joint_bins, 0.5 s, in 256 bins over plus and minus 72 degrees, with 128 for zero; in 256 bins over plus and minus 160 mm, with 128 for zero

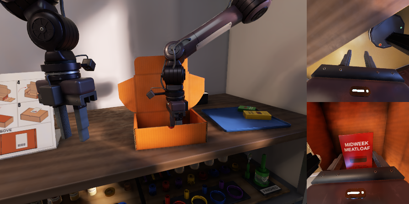R joints 54 11 -99 62 -59 -24 72, 423 -31 24, 0 0 -100, 91 -42 0, 90. L joints 31 70 -63 111 -67 -27 70, 337 310 141, 0 0 -100, -77 -64 0, 40. Torso joints 945. Base. Camera -44 323 293, 84 -48 -26, -50 -86 -5

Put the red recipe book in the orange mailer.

127 127 128 126 129 128 127 231 128 128 128 128 128 128 128 92 128 128 128 128
